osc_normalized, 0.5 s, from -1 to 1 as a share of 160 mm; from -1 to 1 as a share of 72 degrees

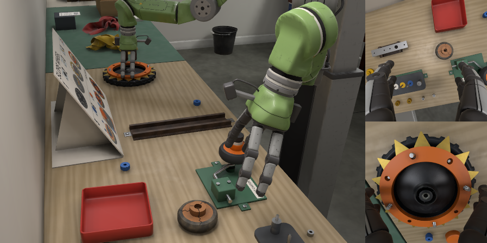R 458 -444 852, 2 0 -100, 22 97 1, 126, tips 19 -101 127, 18 102 129, -18 102 129, -18 -101 129. L 399 527 1030, 32 -1 -95, -26 -96 -8, 126, tips 18 74 147, 18 -74 147, -18 -74 147, -18 74 147. Base. Camera 677 1061 1438, -25 -84 -48, -96 28 1

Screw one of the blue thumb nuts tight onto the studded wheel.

[-0.005, -0.002, 0.325, 0.000, 0.000, 0.000, -1.00, 0.000, 0.000, 0.000, 0.000, 0.000, 0.000, 0.000, 0.000, 0.000, 0.000, 0.000, 0.000, 0.000, 0.000, 0.000, 0.000, 0.000, 0.000, -1.00, 0.000, 0.000, 0.000, 0.000, 0.000, 0.000, 0.000, 0.000, 0.000, 0.000, 0.000, 0.000, 0.000, 0.000, 0.000]
